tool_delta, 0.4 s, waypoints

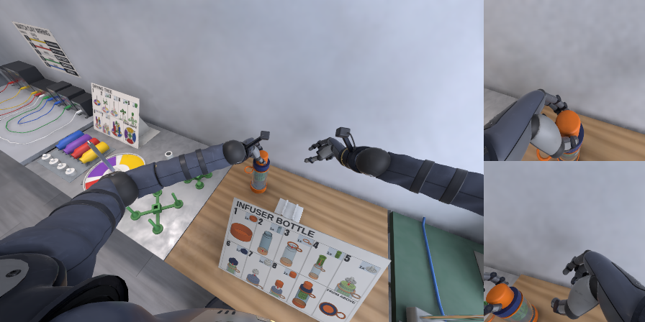R 248 477 453, -60 75 30, 44 0 90, 31, tips 15 15 124, 15 79 126, 6 44 74, -10 41 65, -22 39 60. L 77 532 491, 55 83 10, 17 1 -99, 39, tips 18 -17 124, 24 -70 125, 7 -71 125, -10 -43 56, -22 -42 50. Base. Camera 751, 0 75 66, 100 0 0

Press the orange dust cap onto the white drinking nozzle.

R499502501500500500501t500500500i500500500m500500500r500500500l500501499 L497501503499499499485t503458485i497522493m498521492r500500500l501501501 B500500500
